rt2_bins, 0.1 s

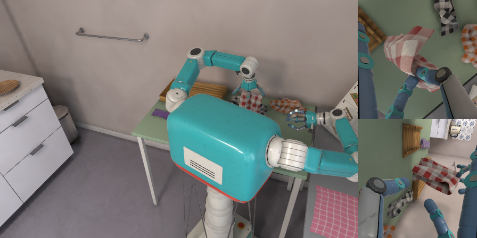R 446 -130 166, -27 91 -32, 55 42 72, 32, tips 0 -23 123, 90 0 114, 0 23 123, -96 0 108. L 432 104 250, 30 9 -95, 85 42 31, 0, tips 0 6 123, 84 0 118, 0 -6 121, -75 0 122. Base. Camera -696 -468 1095, 55 55 -62, 65 -75 -9

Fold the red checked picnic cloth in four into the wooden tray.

0 128 128 128 128 128 128 189 128 128 128 128 128 128 128 128 128 128 128 128 130 138 128 129 128 136 255 128 128 128 128 128 128 128 128 128 128 128 128 128 128 128
